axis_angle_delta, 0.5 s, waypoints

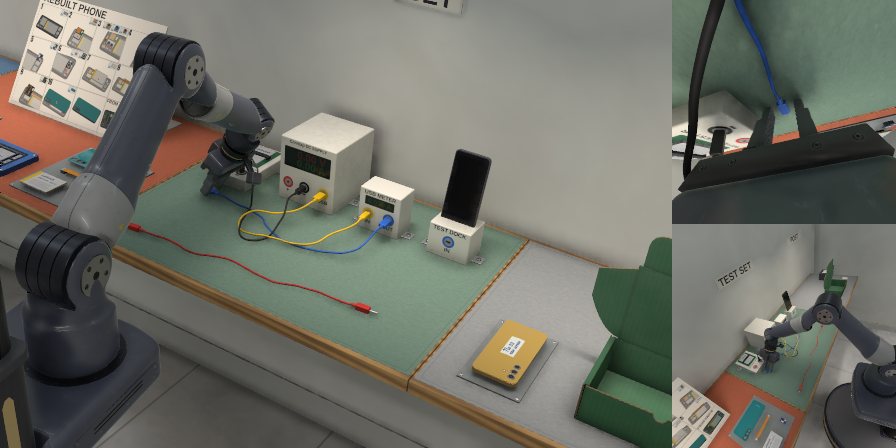R 643 87 16, 10 49 -87, -98 20 -1, 31. Base. Camera -783 -755 910, 80 31 -51, 39 -92 7

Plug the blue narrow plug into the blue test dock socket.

position: 0.1 -0.1 0.0; gripper: 0.0
base: 0.0 0.0 0.0
